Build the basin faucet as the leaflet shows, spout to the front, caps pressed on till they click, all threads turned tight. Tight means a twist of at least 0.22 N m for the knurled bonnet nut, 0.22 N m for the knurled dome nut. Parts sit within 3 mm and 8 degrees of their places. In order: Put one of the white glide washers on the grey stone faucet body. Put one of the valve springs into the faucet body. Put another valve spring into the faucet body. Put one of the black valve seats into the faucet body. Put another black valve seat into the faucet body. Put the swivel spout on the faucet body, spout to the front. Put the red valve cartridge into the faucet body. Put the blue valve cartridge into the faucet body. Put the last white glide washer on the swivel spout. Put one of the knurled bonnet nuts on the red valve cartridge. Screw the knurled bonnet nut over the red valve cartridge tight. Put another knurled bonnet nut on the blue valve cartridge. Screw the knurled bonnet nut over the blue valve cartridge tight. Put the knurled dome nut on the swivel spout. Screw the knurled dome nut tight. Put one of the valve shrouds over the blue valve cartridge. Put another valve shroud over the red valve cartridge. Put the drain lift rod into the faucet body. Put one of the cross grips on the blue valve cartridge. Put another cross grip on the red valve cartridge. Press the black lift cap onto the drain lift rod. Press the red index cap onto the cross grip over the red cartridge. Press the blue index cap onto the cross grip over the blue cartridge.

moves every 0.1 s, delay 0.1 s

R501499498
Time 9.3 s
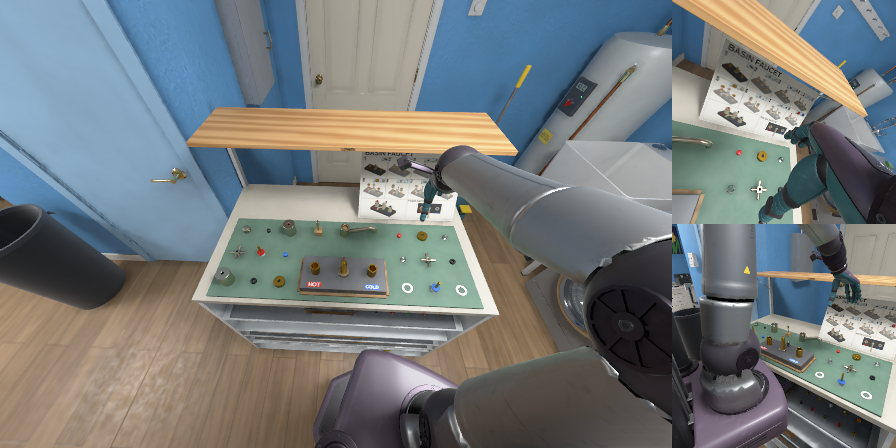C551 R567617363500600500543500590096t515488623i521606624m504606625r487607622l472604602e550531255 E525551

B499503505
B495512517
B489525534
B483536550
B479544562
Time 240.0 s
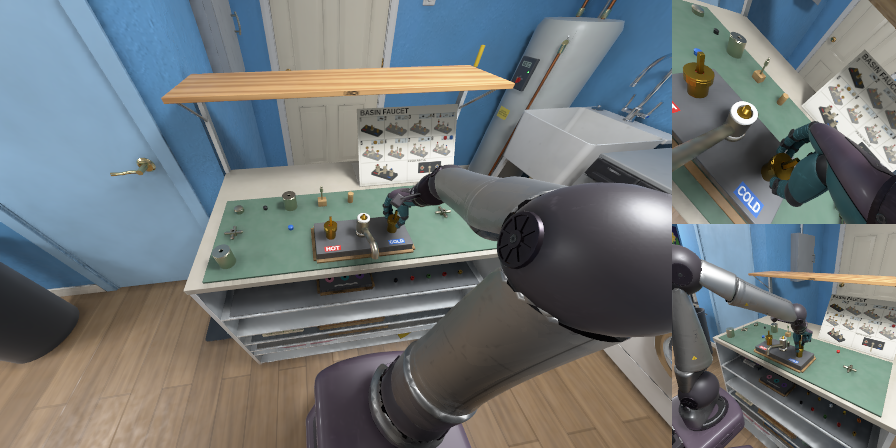C546 R546623372500600500467500594032t515523624i524570625m506572625r491540559l479539554e543532270 E493546

R501499499500537500500t503526492
R500499499500535499500i498486496r499501499l500501499
R500499499500534499500t502525493m500487496
R500499499500535499500t502524493r499501499
R501499499500536499500t503524493r500501499l500501499
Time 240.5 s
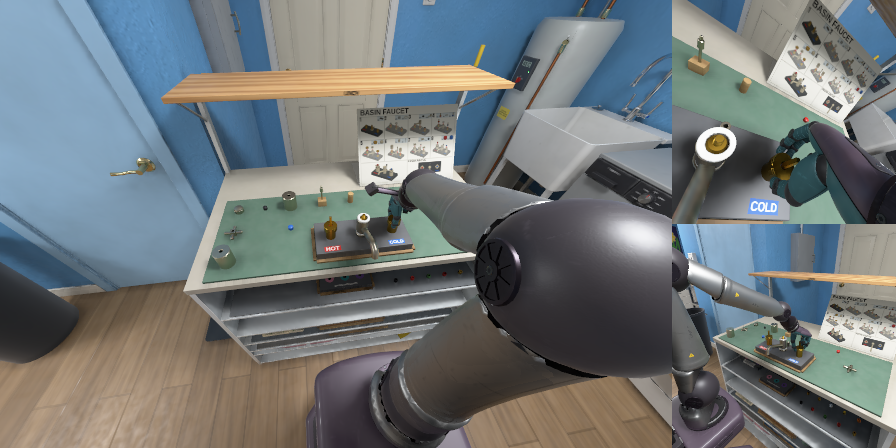C546 R546623372499600500521500598032t515523624i525570625m506572625r490541557l479541552e537532266 E493546

R501499499500538499500
R502499499500538499500
R502499499500538499500
R502499499499538499500
R501499499499538499500
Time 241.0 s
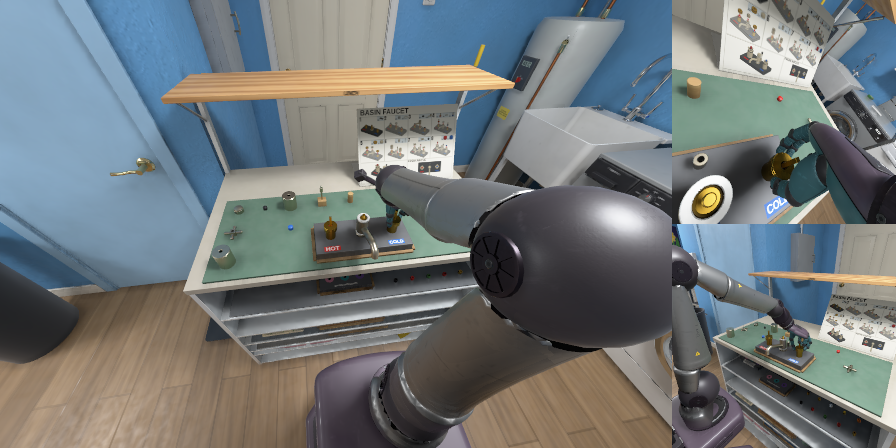C546 R546623372499600501566500575033t514523624i525570625m507572625r490542556l478542551e538532270 E493546

R501499499499538499500t506524493r500501500
R501499499499537499500
R501499498499530499500
R501499498499519499500t509524493
R501499498499509500500t511523493i496487497
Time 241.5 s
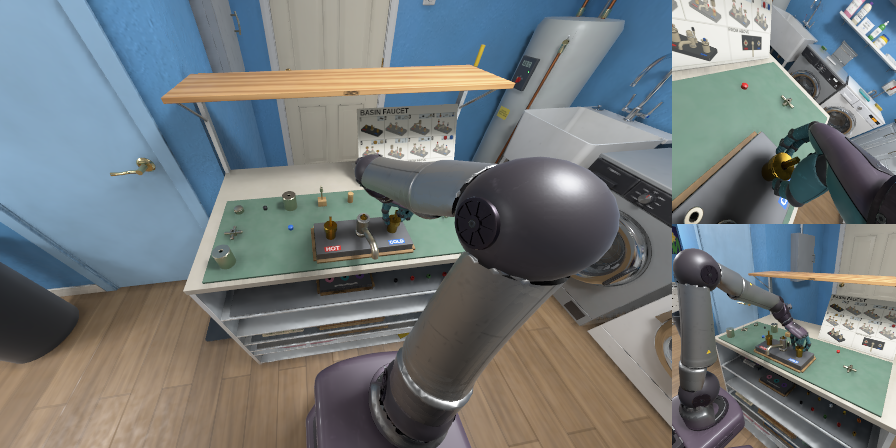C546 R546623373500600501594500533032t511524624i525569625m507573626r490543556l478542551e540534282 E493546

hold
Rt512523494
Rm498486495
Rt508516496i498491498m499490497
Rt502505499i499497499m500497499
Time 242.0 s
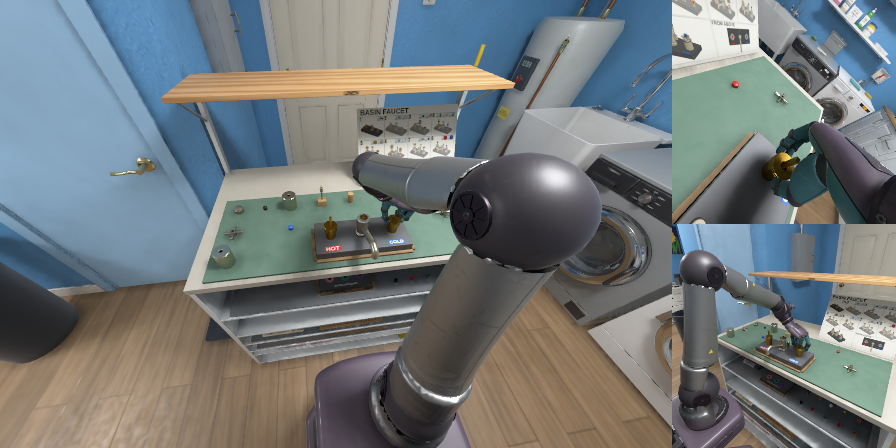C546 R546623373500600501596500526032t512523624i525570625m507573626r490543556l478542551e540534284 E493546

R501499498t499499500i500501500m501501500
Rt500497500i500503500m500503500
Rt500494500i500505500m500505500
Rt502493500i499507500m499507500r500499502l500499501
Rt503495501m499502500r500498506l501498505
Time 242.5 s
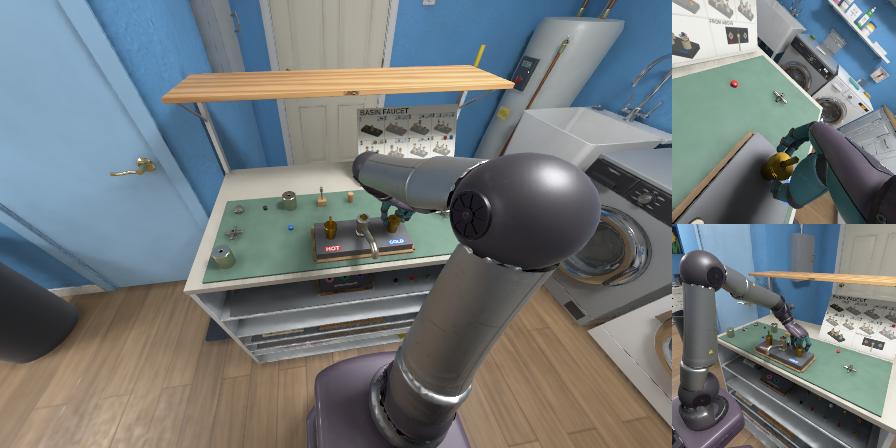C546 R546623373500600500597500526042t511519624i525575626m507577626r490543556l478542551e540534284 E493546

Ri499502500r500499504l500498504
Rt502500500r500499503l500499503
Rr500498504l501498503
Rl501499503
R501499499
